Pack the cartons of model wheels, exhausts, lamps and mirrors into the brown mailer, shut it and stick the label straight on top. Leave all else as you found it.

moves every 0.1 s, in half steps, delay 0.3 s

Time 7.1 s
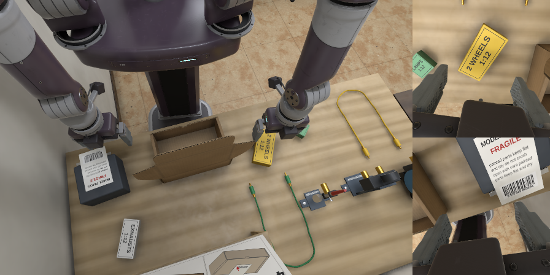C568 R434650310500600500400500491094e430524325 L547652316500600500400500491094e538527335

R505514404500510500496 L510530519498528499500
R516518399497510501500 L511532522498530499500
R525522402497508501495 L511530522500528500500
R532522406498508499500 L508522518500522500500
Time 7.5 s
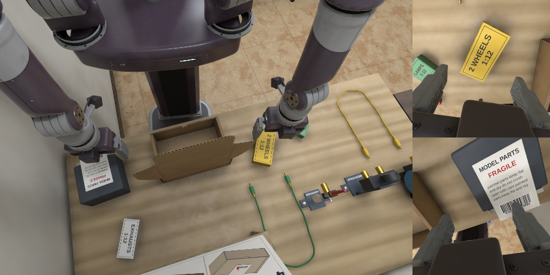C568 R433652300500600501400500495086e429527320 L548655318500600501400500501094e540530334

R535522405498510499496 L505514512498516499500
R534524407497510501500 L501506507
R533524408497508501500 L500502504500502500500
R527518428498506499500
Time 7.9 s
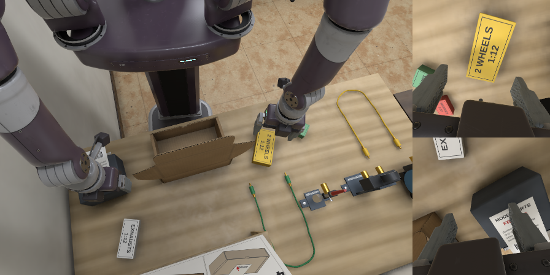C568 R438656278500600501400500501077e432537310 L550661322500600500402500521094e544535332

R518512448497504498500
R510504474
R505500491498502499497
R500498500498500499497
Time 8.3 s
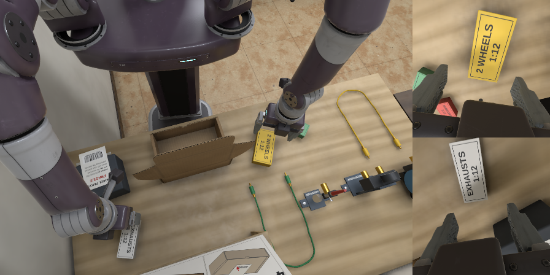C568 R444662260500600502400499508073e435549302 L550663322500600500403500525094e545536332

hold
hold
hold
hold
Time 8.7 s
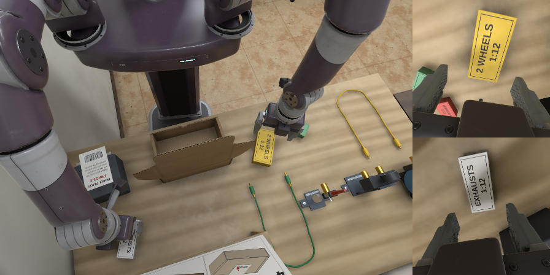C568 R446662256500600500400500509070e436552301 L550662322500600500403500524094e545536332

R498498503
hold
R498498503
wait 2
R498516495500502500500 L497514494
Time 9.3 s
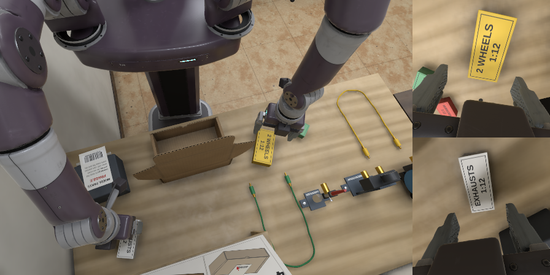C568 R445662257500600500400500508070e436552301 L550662322500600500403500524094e545536332

R496534486 L495532488
R496548482 L495546484500502500500
R497550485 L496550486e511550465
R498546492 L498544492
R499534497 L498534499
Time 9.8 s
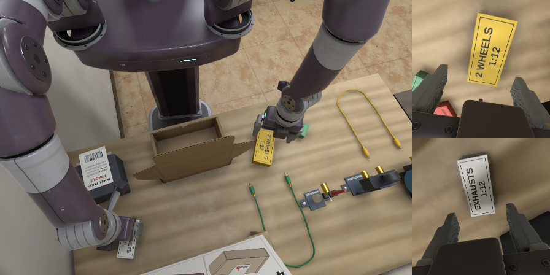C568 R445666255500600500400500509070e436555300 L550666321500600500403500524094e545539329

R499522502 L499522502
R499512502 L499512502
R499506502
hold
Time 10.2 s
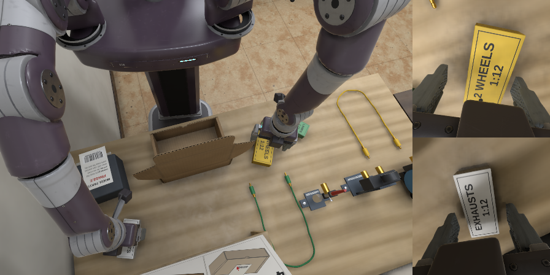C568 R445676253500600500400500509070e436564297 L550676319500600501403500525094e547548324

hold
R499498502500502500468 L499498502500500500460
L499500502500500500460
R499498502500500500500 L499500502500500500460
